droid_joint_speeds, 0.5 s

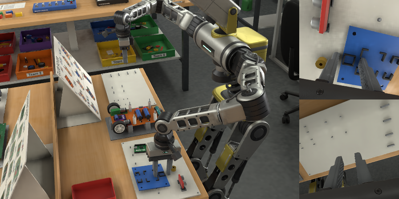R joints 123 74 -116 114 -80 92 49, 378 -342 151, 0 0 -100, -19 -98 0, 23. L joints 106 63 -124 103 -91 65 124, 443 333 18, 9 0 -100, 99 -8 9, 38. Torso joints 400. Base. Camera 769 1293 948, -25 -81 -53, -95 32 -5

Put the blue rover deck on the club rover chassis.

[0.00, 0.00, 0.00, 0.00, 0.00, 0.00, 0.00, 0.79, 0.02, 0.00, 0.01, 0.01, 0.01, 0.02, 0.00, 1.00, 0.000, 0.000, 0.000, 0.000]
